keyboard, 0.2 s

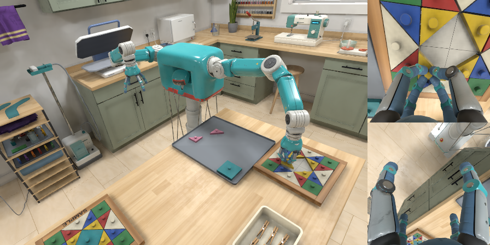R -323 490 1134, 0 100 0, 72 0 -69, 126, tips 0 -73 123, 72 0 123, 0 72 123, -72 0 123. L 398 710 695, 1 100 -1, 100 -1 6, 10, tips 0 11 122, 11 0 123, 0 -13 122, -11 0 123. Base. Camera 766, -5 56 83, 100 10 0

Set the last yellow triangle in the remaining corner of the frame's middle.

L> f4 l1 x10
